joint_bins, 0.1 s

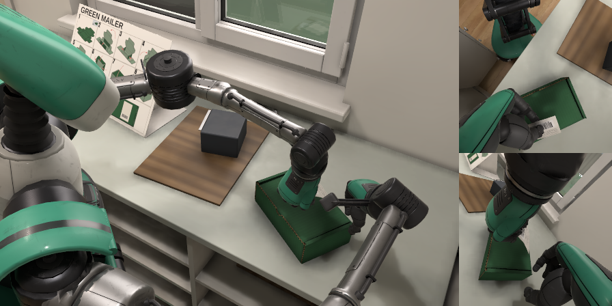R joints 97 53 -83 83 114 -61 -41, 597 -184 943, 3 8 -100, 42 90 9, 17, tips 15 25 124, 15 69 125, 6 43 74, -10 40 66, -22 39 60. L joints 107 -9 -95 58 83 -99 -98, 566 -60 947, 70 37 -61, 65 3 76, 0, tips 15 -40 123, 17 -51 125, 7 -45 63, -10 -43 56, -22 -41 51. Torso joints 199. Base. Camera 136 -596 1618, 31 68 -66, 91 -41 1

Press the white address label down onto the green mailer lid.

128 120 127 124 127 126 124 45 128 128 128 128 128 128 128 128 128 128 128 128 128 128 128 129 136 128 134 135 137 138 0 128 128 128 128 128 128 128 128 128 128 128 128 128 128 128 128 128 128 128
